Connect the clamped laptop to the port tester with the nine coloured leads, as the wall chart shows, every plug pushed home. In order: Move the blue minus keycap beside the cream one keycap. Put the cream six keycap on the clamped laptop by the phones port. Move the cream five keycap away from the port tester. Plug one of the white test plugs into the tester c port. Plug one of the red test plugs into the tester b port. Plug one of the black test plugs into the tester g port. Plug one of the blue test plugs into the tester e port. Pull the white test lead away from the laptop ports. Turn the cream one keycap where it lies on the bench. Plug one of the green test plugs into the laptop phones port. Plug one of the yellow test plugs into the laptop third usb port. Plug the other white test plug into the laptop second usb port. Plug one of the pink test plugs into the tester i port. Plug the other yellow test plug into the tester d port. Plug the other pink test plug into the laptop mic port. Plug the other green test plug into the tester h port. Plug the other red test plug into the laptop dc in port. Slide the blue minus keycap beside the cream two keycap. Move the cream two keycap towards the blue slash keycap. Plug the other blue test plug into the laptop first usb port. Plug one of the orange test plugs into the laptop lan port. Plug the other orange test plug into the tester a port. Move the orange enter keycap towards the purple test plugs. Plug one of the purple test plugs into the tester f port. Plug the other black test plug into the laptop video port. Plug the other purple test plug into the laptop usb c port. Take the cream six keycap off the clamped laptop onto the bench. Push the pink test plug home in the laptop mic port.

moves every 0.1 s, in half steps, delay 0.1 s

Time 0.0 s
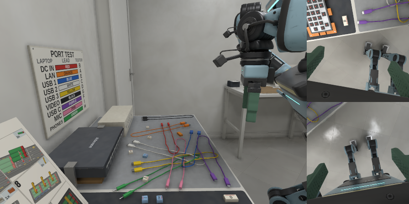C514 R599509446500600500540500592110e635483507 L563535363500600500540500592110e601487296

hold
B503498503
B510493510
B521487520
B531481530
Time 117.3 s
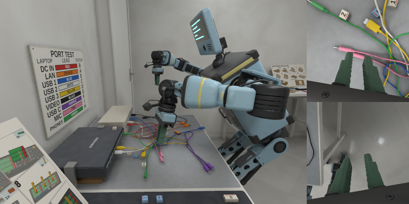C514 R506547580497600499468500595023e559513633 L503579409479598496484501599019e580529371

L504500502500568494500
L504500500498566494500e502496500
L504500500498566496500
L502498502498568496500
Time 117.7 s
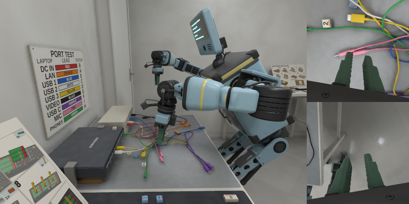C514 R506547580497600499468500595023e559513633 L504579410484599507541500591019e581529371

L504500500496568496500
L504500500496566496500
L504498500496566496500e487490507
L504498500494566496500
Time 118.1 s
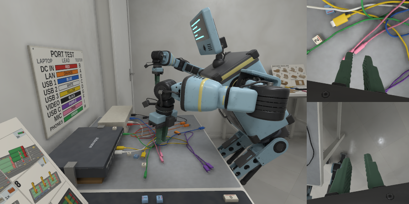C514 R506547580497600499468500595023e559513633 L505579410492599511581500559019e578529372

L504498498494562498500
L504500498496554498500
L502500498498542498500
L500500498498530500500
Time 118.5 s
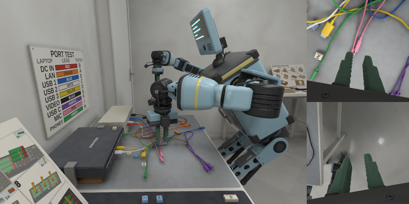C514 R506547580497600499468500595023e559513633 L506578410498600510598500519019e576528373

L500500500498516500500
hold
L500500500
hold
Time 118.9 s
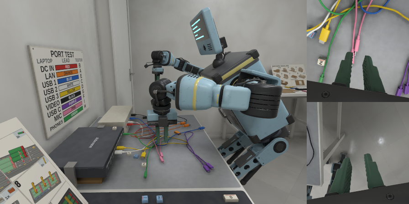C514 R506547580497600499468500595023e559513633 L506578410500600509600499508019e576528373

L500500500500498500500
L498500500502486500500
L498500502502470502500
L498502502504452502500
L496502502506438502500
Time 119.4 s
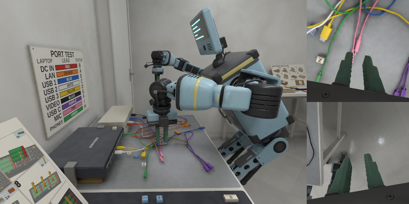C514 R506547580497600499468500595023e559513633 L505578410497599510597500524019e577529372

L496502500506434502500e510498497
L496500502504434502500
L494500502504432504500
L494502500504432504500
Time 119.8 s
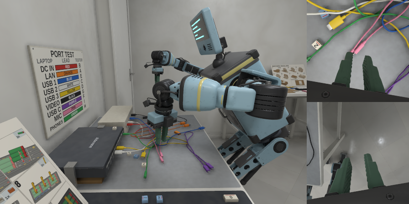C514 R506547580497600499468500595023e559513633 L504578410490599510573500569019e579529371

L494502500504432504500
L496500500504432504500e508494499
L496500498502432506500
L494500498500432506500
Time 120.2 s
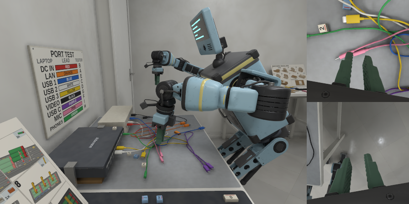C514 R506547580497600499468500595023e559513633 L503579410482598506529500596019e581529371

L496502498500432506500
L496502498502434506500
L496500498500434506500
L498500498498432504500
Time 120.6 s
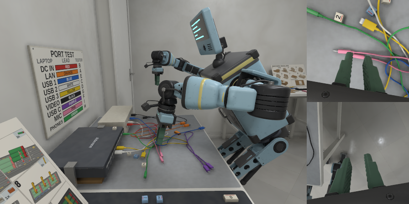C514 R506547580497600499468500595023e559513633 L502579409478597495478500597019e579529371

L498500498498432504500e479490511
L498500498498432506500
L498500496498432506500
L500502496496432504500e471490516
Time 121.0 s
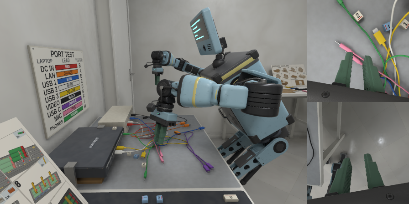C514 R506547580497600499468500595023e559513633 L502579409480596482432500573019e574527374

L500502496496432504500
L500500498496432504500
L502500498496432502500
L504500500494434502500e468488522
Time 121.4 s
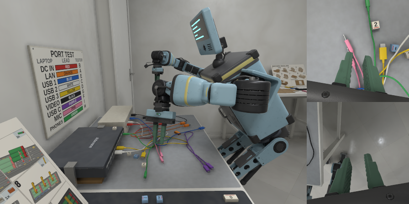C514 R506547580497600499468500595023e559513633 L502579408491595471404500529019e567526378

L504500500494438500500
L502500500496446500500
L502500500498458500500
L502500500498470500500
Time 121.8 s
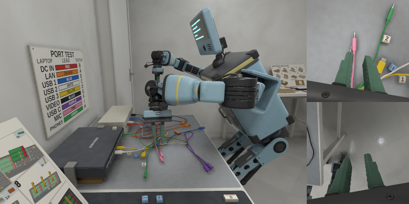C514 R506547580497600499468500595023e559513633 L503580408505594467401500485019e562524382

L500500500498484500500
hold
hold
hold
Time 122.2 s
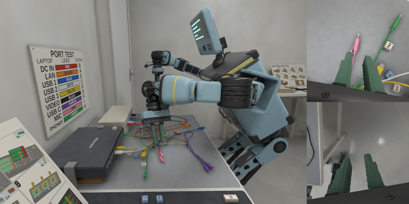C514 R506547580497600499468500595023e559513633 L503579408509594467403500475019e561524382

L500500500502514500500
L498500498502532500500
L498498498502548500500e523498484
L498498498504562500500
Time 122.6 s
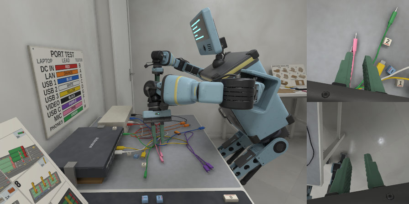C514 R506547580497600499468500595023e559513633 L503579408501594467400500497019e564524380

L496498500506568500500
L498500500504568498500
L498498500504568496500e531502482
L498498502504568496500
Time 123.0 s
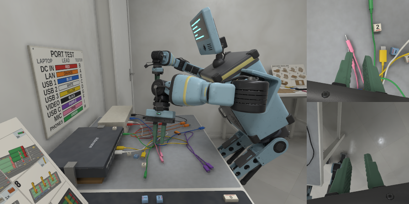C514 R506548580497600499468500595023e559513633 L502579408486596474412500547019e571526376

L500498502504568498500
L500498502504568496500
L500498502502568496500
L500498502502566496500
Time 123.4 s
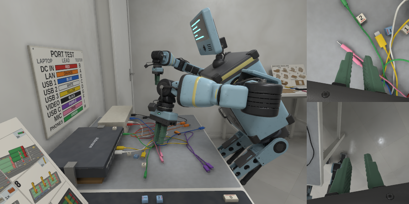C514 R506547580497600499468500595023e559513633 L502578408478596486448500585019e577528372

L502500500502566494500e521502491
L502498500500568494500
L502498502500568496500
L504500502500568494500
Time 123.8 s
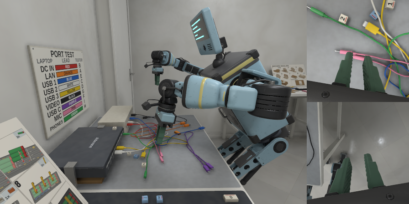C514 R506547580497600499468500595023e559513633 L502578409477597499496500600019e581529371

L504498500498568494500
L506498500498568496500
L506498500498568496500e500494502
L504498498498568496500
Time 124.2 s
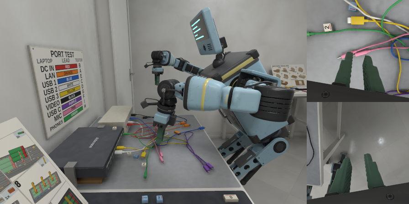C514 R506547580497600499468500595023e559513633 L504578409483598509547500588019e582529370

L504496500498568496500
L506500498496568496500
L506498498494568498500
L504498498496568498500
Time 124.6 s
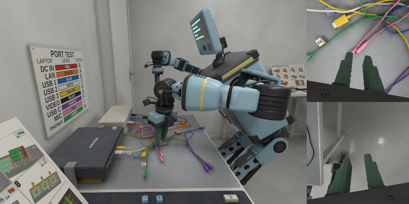C514 R506547580497600499468500595023e559513633 L505577408491599513585501553019e580529371

L504498498496562498500
L504498496496556498500e492492505
L504498498496544498500
L502498500498530500500
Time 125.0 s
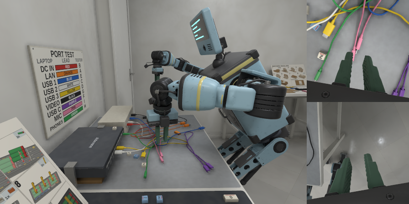C514 R506547580497600499468500595023e559513633 L506577408498599513599500514019e577528372

L500500500498516500500
hold
hold
hold
L500500500502484500500
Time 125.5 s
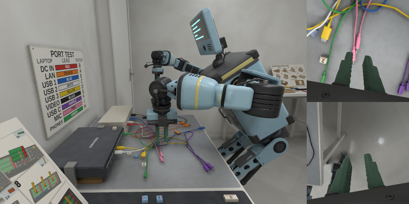C514 R506547580497600499468500595023e559513633 L506577408499599512600500506019e577528372

L498502504502468500500
L498502506504454502500
L497502508504442502500
L495502510504436502500
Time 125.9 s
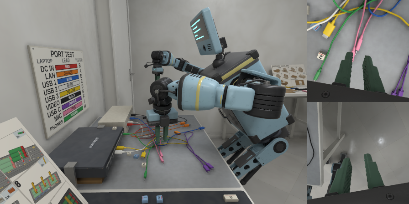C514 R506547580497600499468500595023e559513633 L505577409495599513594500534019e579529372

L495502510504434502500e510496497
L495502508504434504500e510494497
L495502508504434504500
L496502506504434504500
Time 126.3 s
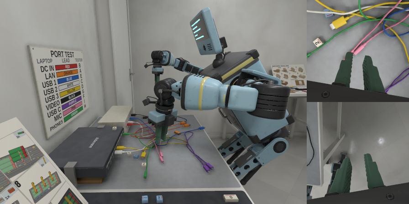C514 R506547580497600499468500595023e559513633 L504578411486598511566501575019e580529371

L496502506504434504500
L496502506504434504500
L496502506502434504500
L498502506500436504500
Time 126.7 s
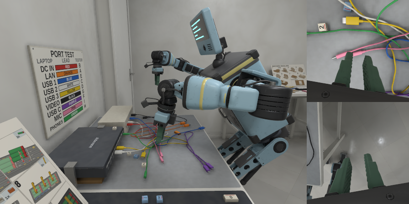C514 R506547580497600499468500595023e559513633 L503578412479598505521500598019e580529371

L498502506500436506500e487490507
L498502506500434506500
L498500504500434504500
L500502504500434504500
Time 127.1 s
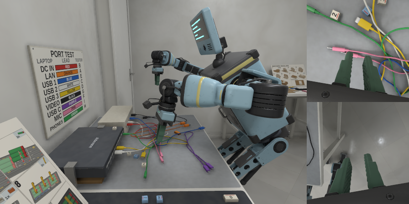C514 R506547580497600499468500595023e559513633 L503578413476597493472500596019e577527372

L500502504498434506500
L500502504498434504500e471488516
L500502504498434504500
L502502504496434504500
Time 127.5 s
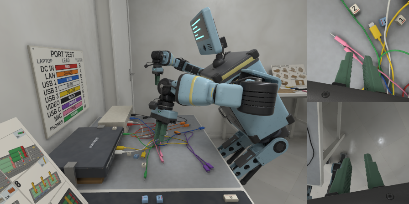C514 R506547580497600499468500595023e559513633 L502579414480596480429500570019e571526376

L502502504496434502500e466488522
L502502506496434502500
L504500506496436502500
L504502506496440502500
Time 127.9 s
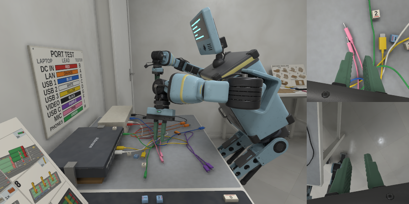C514 R506547580497600499468500595023e559513633 L503579415492595470404500527019e563524381

L504502506496446502500e475494520
L502502504496458500500
L502500502498472500500
L500500502500486500500
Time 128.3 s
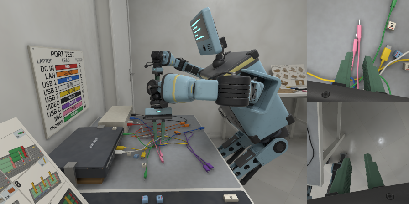C514 R506547580497600499468500595023e559513633 L504580416504594466400500490019e559523384

L500500500500496500500
hold
hold
L503504488500496500500
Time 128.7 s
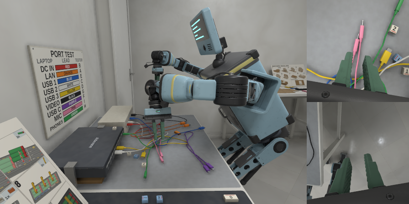C514 R506547580497600499468500595023e559513633 L504580416505594466401500486019e559523384

L504506474500492500500
L505510462500490500500
L505512456500488500500
L505516454500490500500
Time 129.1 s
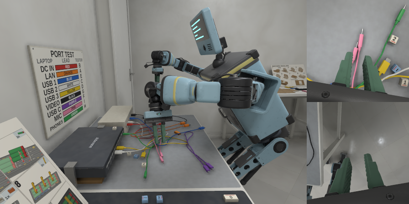C514 R506547580497600499468500595023e559513633 L505582409507594467402500479019e562525381

L503520456500492500500e521502485
L504532468e515506489
L503540480
L503542488
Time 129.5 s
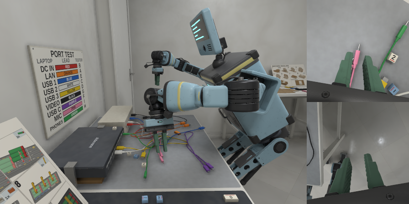C514 R506547580497600499468500595023e559513633 L506588402509594467403500475019e565527379

L503536490
L503526492
L500518496
hold
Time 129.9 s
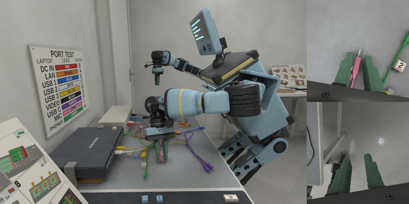C514 R506547580497600499468500595023e559513633 L506595400509594467403500475019e566530378

L500502500
L500500500500500500481
hold
hold
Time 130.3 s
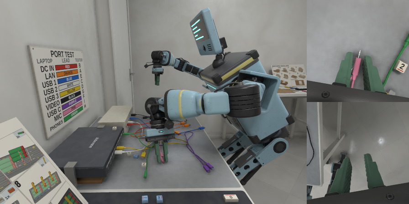C514 R506547580497600499468500595023e559513633 L506595400509594467403500475008e566530378

hold
L498500500
L492500497
L486498497
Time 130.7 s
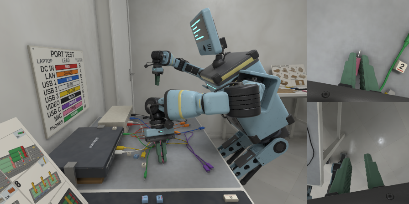C514 R506547580497600499468500595023e559513633 L505595400509594467403500475008e565530379

L484498497
L484500497500500502510
L490502497500500502507
hold
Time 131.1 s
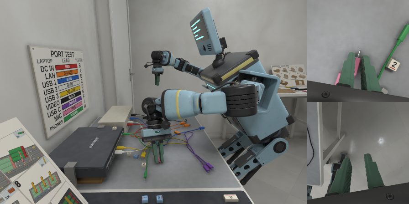C514 R506547580497600499468500595023e559513633 L502595399508594467403500475015e564530380

hold
hold
L500500506
L497500510
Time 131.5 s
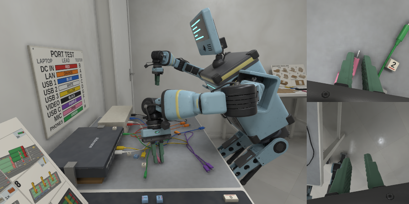C514 R506547580497600499468500595023e559513633 L502595399508594467403499475015e563530380

L497500512
L497500510
L500500506
L500500502
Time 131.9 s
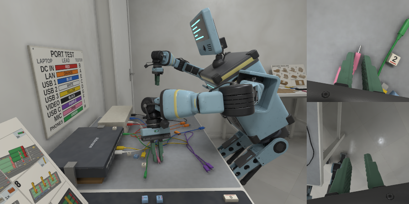C514 R506547580497600499468500595023e559513633 L502595401508594467403500475015e562530381

hold
L500500500500500500485
hold
hold
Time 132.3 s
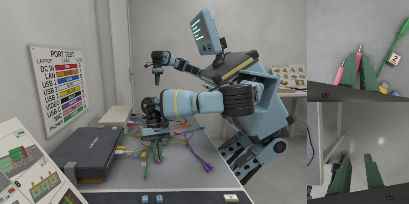C514 R506547580497600499468500595023e559513633 L502595402508594467403500475008e562530381

hold
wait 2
L500478502
L498452504e502478502
L495426512e495468508
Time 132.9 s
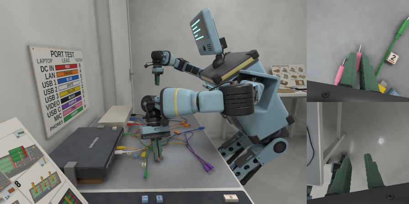C514 R506547580497600499468500595023e559513633 L501590402508594467403499475008e562528381

L491410521500502498500e489466513
L486404533498506498500e483462521
L481408543498512500500e478460527
L476414553500524500500e474462532
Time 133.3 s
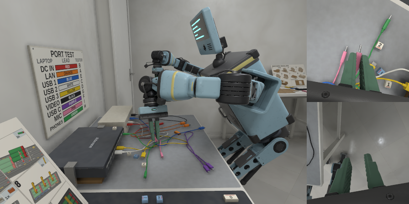C514 R506547580497600499468500595023e559513633 L499570409507594466402500480008e559519385

L472418558500532500500e473460536
L470424564500534500500
L467430568500536500500
L463436574500536500500
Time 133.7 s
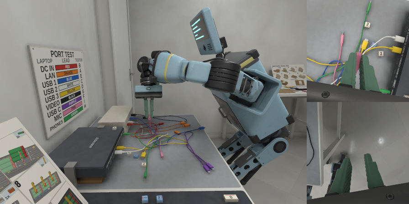C514 R506547580497600499468500595023e559513633 L492552423498594466400500506008e553511394

L461442577498536500500
L456452581498536500500
L454460585500536500500e467474568
L456472591500536500500e471476570
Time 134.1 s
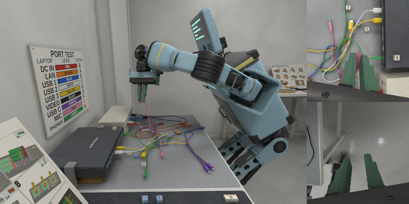C514 R506547580497600499468500595023e559513633 L482541441489594467406501533008e544505408

L461484596500536502500e471486568
L471500600500536502500e474496562
L481516601500536500500e476506556
L489528599502536500500e478510551
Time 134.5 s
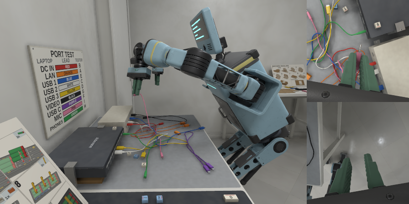C514 R506547580497600499468500595023e559513633 L476541463480594471419501558008e538504423

L497536598502536500500e481512545
L501540598500536500500e483514545
L503542596500536502500e483518545
L503542596502536500500e485520545
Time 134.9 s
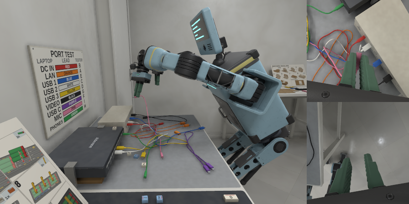C514 R506547580497600499468500595023e559513633 L476549484472594478438500578008e534507434

L503542596502536500500e484520551
L503540596500536500500e488520553
L503542598500536500500e488524561
L503542598502536502500e490524561
